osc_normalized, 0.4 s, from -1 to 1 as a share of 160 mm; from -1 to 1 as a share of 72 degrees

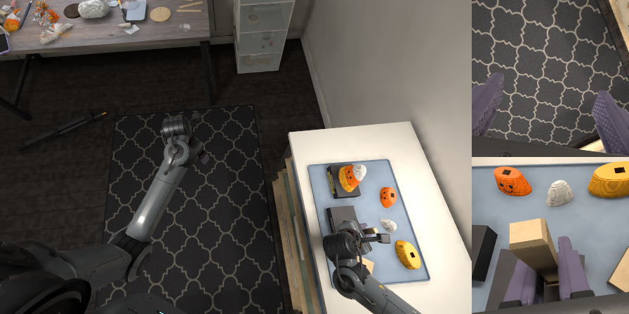R 431 -341 120, 52 -54 -66, -72 -69 1, 19. L 433 302 119, 8 -4 -100, -16 -99 3, 94. Base. Camera 210 24 901, 33 16 -93, 43 -90 0

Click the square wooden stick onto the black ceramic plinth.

[0.114, 0.107, -0.057, -0.004, -0.005, -0.156, 1.00, 0.000, 0.000, 0.000, 0.000, 0.000, 0.000, -1.00, 0.000, 0.000, 0.000]
